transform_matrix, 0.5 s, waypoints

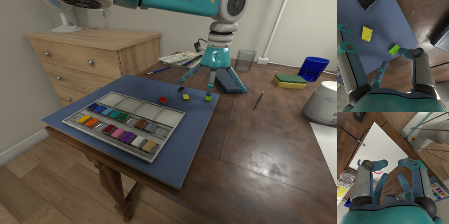R 336 -271 209, 1 1 -100, 0 100 1, 34, tips 0 -24 123, 24 0 123, 0 24 123, -24 0 123. L 572 125 54, 0 0 -100, 98 18 0, 34, tips 0 23 123, 96 0 109, 0 -24 123, -96 0 109. Base. Head 29 37. Camera 153 42 266, 70 39 -60, 48 -87 0
right matrix: -1.000 0.001 0.005 0.336 0.001 1.000 0.007 -0.271 -0.005 0.007 -1.000 0.209; gripper: 0.034; thumb: 0.000 -0.024 0.123; index: 0.024 0.000 0.123; middle: 0.000 0.024 0.123; ring: -0.024 0.000 0.123
left matrix: -0.178 0.984 -0.001 0.572 0.984 0.178 0.002 0.125 0.002 -0.001 -1.000 0.054; gripper: 0.034; thumb: 0.000 0.023 0.123; index: 0.096 0.000 0.109; middle: 0.000 -0.024 0.123; ring: -0.096 0.000 0.109
base: 0.000 0.000 0.000
head: 0.505 0.639

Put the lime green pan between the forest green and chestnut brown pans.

right matrix: -1.000 0.001 0.005 0.336 0.001 1.000 0.008 -0.271 -0.005 0.008 -1.000 0.209; index: 0.024 0.000 0.124; middle: 0.000 0.024 0.124; ring: -0.024 0.000 0.124
left matrix: -0.187 0.982 0.011 0.575 0.982 0.187 0.010 0.126 0.008 0.013 -1.000 0.035
head: 0.508 0.638
